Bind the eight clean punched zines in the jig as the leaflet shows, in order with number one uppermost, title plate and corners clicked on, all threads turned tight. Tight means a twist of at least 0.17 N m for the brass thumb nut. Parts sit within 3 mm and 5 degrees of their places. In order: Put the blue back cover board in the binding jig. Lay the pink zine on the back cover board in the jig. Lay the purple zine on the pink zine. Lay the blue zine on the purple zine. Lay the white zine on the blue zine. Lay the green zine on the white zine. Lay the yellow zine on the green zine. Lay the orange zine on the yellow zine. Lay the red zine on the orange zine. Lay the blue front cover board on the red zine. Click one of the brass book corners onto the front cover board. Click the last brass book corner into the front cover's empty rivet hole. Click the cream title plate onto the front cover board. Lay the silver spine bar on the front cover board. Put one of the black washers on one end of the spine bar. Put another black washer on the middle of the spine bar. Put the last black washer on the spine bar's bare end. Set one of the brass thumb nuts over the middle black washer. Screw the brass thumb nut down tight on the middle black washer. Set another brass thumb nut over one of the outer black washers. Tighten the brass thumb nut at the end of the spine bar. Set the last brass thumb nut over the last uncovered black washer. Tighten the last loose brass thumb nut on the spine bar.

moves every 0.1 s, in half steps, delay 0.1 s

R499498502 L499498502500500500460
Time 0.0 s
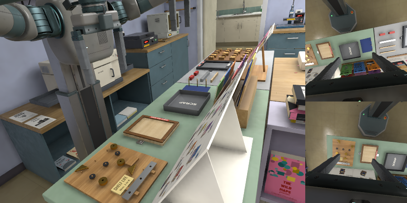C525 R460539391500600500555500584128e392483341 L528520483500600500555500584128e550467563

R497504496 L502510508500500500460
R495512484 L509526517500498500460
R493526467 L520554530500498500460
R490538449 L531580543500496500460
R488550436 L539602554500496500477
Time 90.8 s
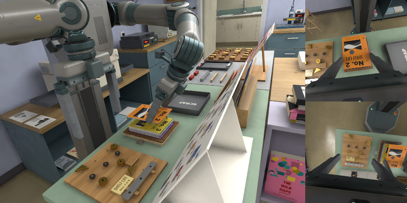C525 R455562361500600500555500584128e373495340 L492585408457587526551499586107e524506473

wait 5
L500498504
hold
hold
L500500504
L497504505
L497508505499498502500e496504495
L497512505
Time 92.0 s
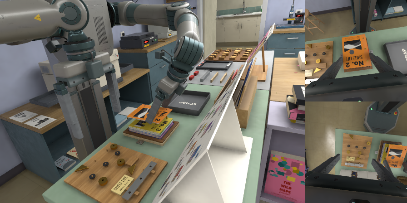C525 R455562361500600500555500584128e373495340 L492586408457587526551499586107e525506474

L497514505
L498518503
L498524503
L498530503
L498530503
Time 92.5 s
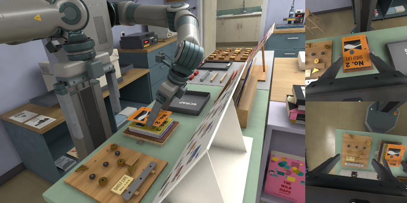C525 R455562361500600500555500584128e373495340 L491590408456586525550500587107e524509474

L498526503
L498520503
hold
hold
hold
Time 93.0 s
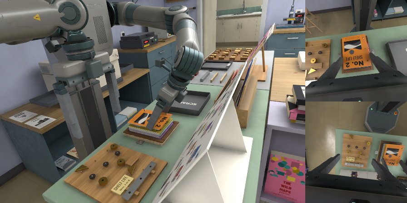C525 R455562361500600500555500584128e373495340 L491592408457586527550498587107e522510472

hold
hold
L498512503495500502510
L498512503495500502509
L498510503
hold
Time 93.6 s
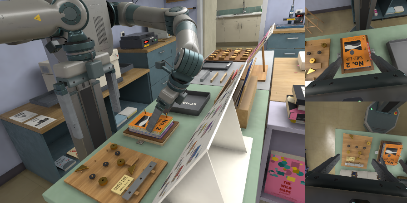C525 R455563360500600500555500584128e373495340 L491595408457586526550499587116e523511473

hold
hold
hold
hold
L501470503
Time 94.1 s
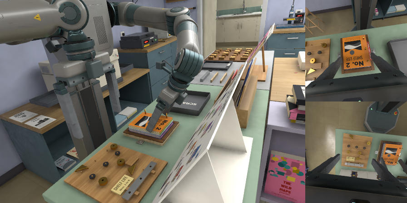C525 R455562361500600500555500584128e372495340 L491594408456586525550500587116e523511473

L503446504498500499500
L514432508495500493500
L529436514489500483500
L551448519483500472500
L567458524479500463500
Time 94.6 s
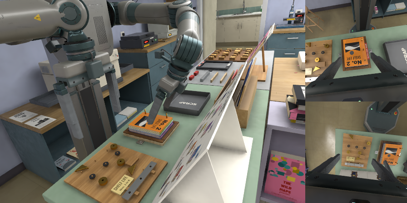C525 R455562361500600500555500584128e373495340 L495584409463591521550500587116e529501478

L578464528477500460500
L581464527474500456500e540414559
L583464528474500456500e534414558
L583462528474500456500
L583462528474500456500
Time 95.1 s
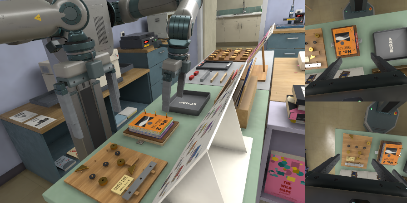C525 R455562361500600500555500584128e372495340 L511577414492600505550500587116e537484490

L583460528474500456500
L583460528474502456500
L583458528474500456500
L581458527472500455500
L581456527472500455500
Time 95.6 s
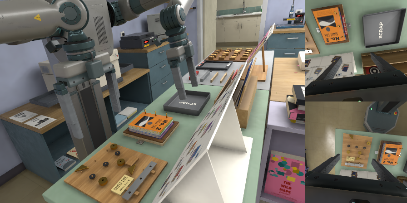C525 R455562361500600500555500584128e372495340 L528570419522597487550500587116e541470501

L583456528472500455500
L583454528475500454500
L583454528475500454500
L580454529475500454500
L577456527474500456500
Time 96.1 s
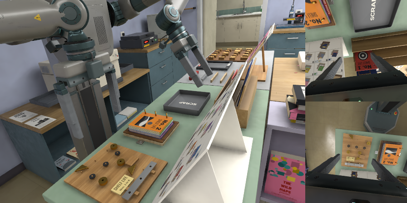C525 R455562361500600500555500584128e372495340 L545561424551581471550500586116e543464510

L571462524476500461500e514504533
L566486514481500469500e513518518
L557510504487500479500
L546530496493500487500
L534536492
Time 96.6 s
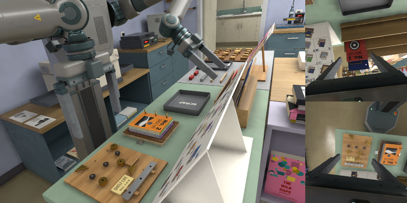C525 R455562361500600500555500584128e372495340 L558560426565565462550500586116e545467515

L520526493
hold
hold
hold
hold
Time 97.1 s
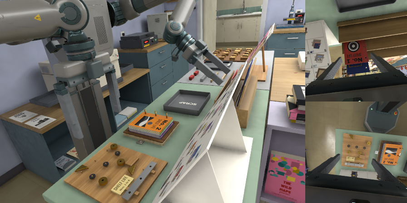C525 R455562361500600500555500584128e372495340 L560563425566564461550500586116e546470514

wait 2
L505504498
L512510495
L520518488
L525524484
L524524486498502499500
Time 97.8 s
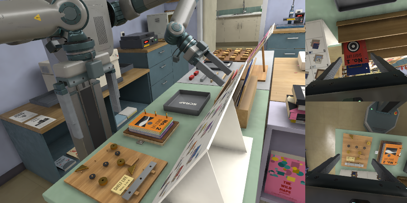C525 R455562361500600500555500584128e372495340 L563565424566564462550500586116e546472513

L519518490
L512510495
hold
hold
hold
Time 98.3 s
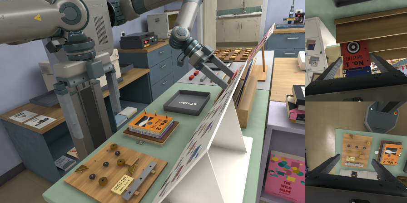C525 R455562361500600500555500584128e372495340 L566568421566564461551500586116e547475512

L498498503500500500460
L498498503500500500460
L498498503500500500460
L498498503500500500490
L499498502500500500490
L499498502500500500490
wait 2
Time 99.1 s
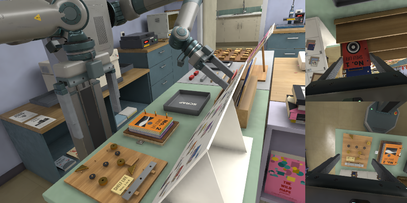C525 R455562361500600500555500584128e372495340 L566568421566564461551500586107e547475512

hold
L500498504
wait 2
L502478501
L505454498
L512420495
L515394494e484422516
L517376494e481414522
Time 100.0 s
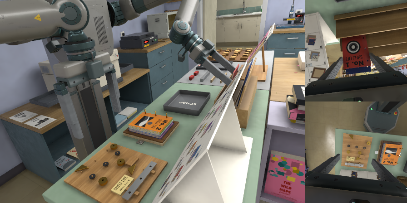C525 R455562361500600500555500584128e372495340 L567559421566564461551500586107e546468514

L514372492501500503500e477412521
L500392496504498509500
L482418499509498517500
L457450503515500527500
L439474507522500535500
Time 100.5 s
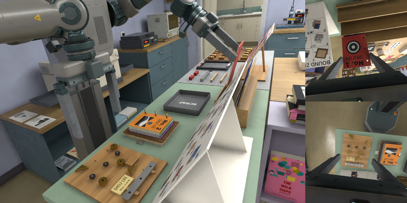C525 R455562361500600500555500584128e372495340 L567539419561570464550500586107e541452518

L425494506523500540500
L416506506524500543500
L410522500526500544500
L404538495526502544500
L398556489526502544500
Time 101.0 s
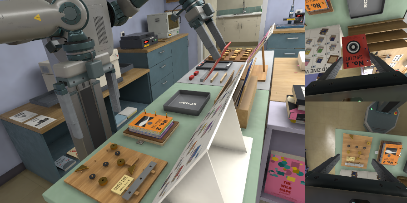C525 R455562361500600500555500584128e372495340 L550541419538590478550500586107e538450513

L398566486524500543500e496552434
L394574484524500543500e495564426
L393576482524500543500e494572425
L392576481526500544500e491584422
L393574482526500544500e487586424
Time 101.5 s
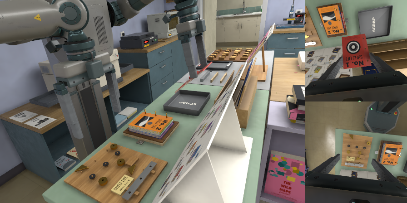C525 R455562361500600500555500584128e372495340 L530556416510599494551500586107e537462500

L392574484526500544500
L393572482524500543500
L392572484524500543500
L393570482524500543500
L393570482524500543500
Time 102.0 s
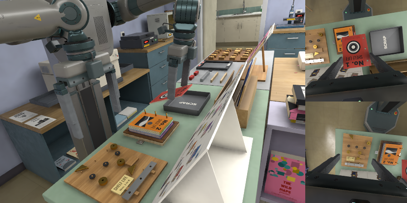C525 R455562361500600500555500584128e372495340 L509571411480597512551500586107e533481485

L398566482522500542500
L410558484519500536500
L430550491515500527500
L455540495509500517500
L478532499
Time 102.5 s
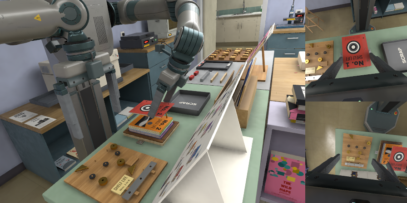C525 R455562361500600500555500584128e373495340 L493582408458587525551500586107e525499474

L492520502
hold
hold
hold
hold
hold
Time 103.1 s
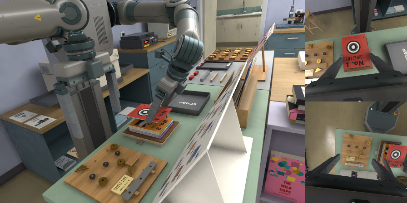C525 R455562361500600500555500584128e373495340 L492585408457587525551500586107e525502473

hold
L498500503
L498504503
L497510505
L497514505
L498518503
L498520503
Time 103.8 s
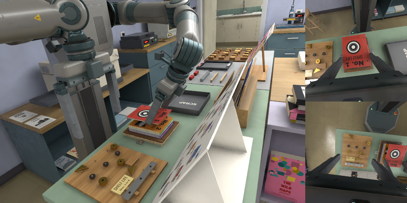C525 R455562361500600500555500584128e373495340 L491587408457587525551500586107e524503473

L498522503500498500500
L498524503
L498522503
L498518503
L498510503
